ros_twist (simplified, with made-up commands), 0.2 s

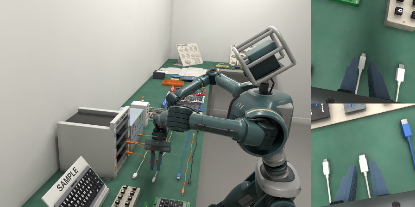R 454 -394 875, 0 -50 -87, -100 -2 1, 22. L 450 163 878, 0 50 -86, 100 0 0, 18. Base. Camera 239 1263 1544, 19 -93 -31, -98 -21 4

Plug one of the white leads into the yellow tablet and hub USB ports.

right_twist: {linear: {x: 0.006, y: -0.019, z: -0.070}, angular: {x: 0.00, y: 0.00, z: -0.04}}
right_gripper: {position: 0.022}
left_twist: {linear: {x: 0.005, y: 0.015, z: -0.075}, angular: {x: 0.00, y: 0.00, z: 0.00}}
left_gripper: {position: 0.018}
cmd_vel: {linear: {x: 0.000, y: 0.000}, angular: {z: 0.00}}
